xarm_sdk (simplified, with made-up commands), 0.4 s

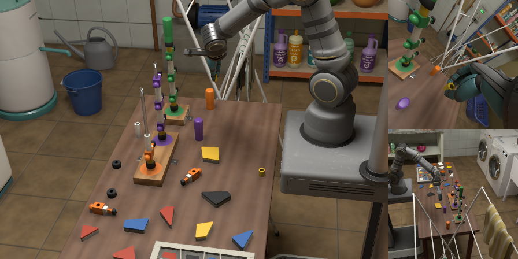R 409 -215 223, 5 -1 -100, -3 -100 0, 12, tips 12 27 104, 20 52 105, 5 52 105. Base. Camera 158 1237 1069, 18 -79 -58, -98 -19 -4
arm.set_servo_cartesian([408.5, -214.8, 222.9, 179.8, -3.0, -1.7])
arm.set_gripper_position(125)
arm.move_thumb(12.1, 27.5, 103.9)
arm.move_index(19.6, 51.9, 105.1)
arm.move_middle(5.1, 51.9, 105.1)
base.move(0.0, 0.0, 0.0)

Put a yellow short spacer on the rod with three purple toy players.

arm.set_servo_cartesian([481.7, -160.1, 298.4, 179.7, -2.6, 5.4])
arm.set_gripper_position(0)
arm.move_thumb(13.4, 36.4, 100.9)
arm.move_index(18.9, 47.3, 103.8)
arm.move_middle(5.0, 47.2, 103.4)
base.move(0.0, 0.1, 0.0)
